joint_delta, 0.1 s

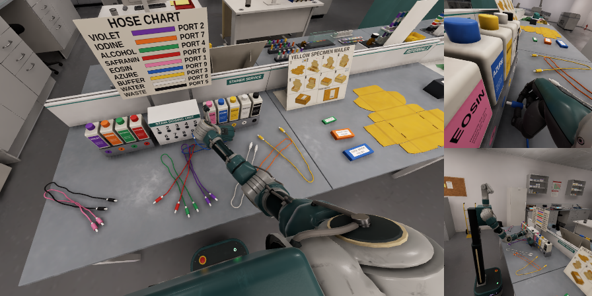R joints 31 4 -29 65 -28 -91 130, 640 -176 847, 47 -7 -88, -13 -99 1, 2, tips 17 35 106, 19 58 108, 6 45 62, -10 43 56, -22 42 51. Torso joints 803. Base. Head -15 56. Camera 123 -20 1512, 54 -14 -83, -26 -97 0

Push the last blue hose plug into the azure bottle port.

R513493503475500509506498t501507497i501493497m500500500r500500500l501499501 B500500500
